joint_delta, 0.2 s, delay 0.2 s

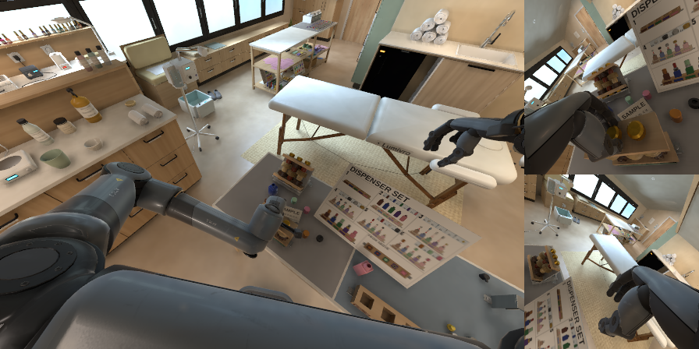R joints 56 117 -60 127 89 -42 32, 522 -389 1316, 0 1 -100, 100 9 0, 40, tips 16 19 124, 26 75 124, 6 75 125, -13 40 67. L joints 50 43 -99 122 4 -77 105, 406 3 1025, 1 -1 -100, -99 11 -1, 22, tips 17 -27 124, 25 -65 124, 6 -65 125, -13 -40 66. Torso joints 902. Base. Camera 124 11 1649, 60 11 -79, 17 -99 0

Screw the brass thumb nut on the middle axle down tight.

R500499499497502501496501t500500500i500501500m500499499r500500500 L644609391489531934188484t500488497i500505498m500506499r500500496
